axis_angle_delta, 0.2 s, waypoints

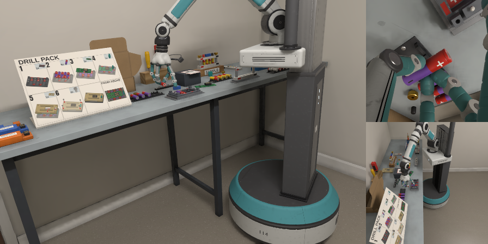R 534 356 895, 12 8 -99, 34 93 12, 13, tips 0 -17 147, 91 -29 145, 8 11 146, -7 11 146, -91 -29 144. Base. Camera -370 1470 1183, 54 -77 -34, -83 -55 -8

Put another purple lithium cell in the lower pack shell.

position: -4.0 -2.0 0.5; rotation: 0.76 -0.60 -0.22 2.2; gripper: 0.0; thumb: 0.0 1.3 -0.7; index: -0.1 0.1 0.1; middle: -0.3 -0.9 -0.4; ring: 0.3 -1.0 -0.5; little: 0.1 0.1 0.1
base: 0.0 0.0 0.0
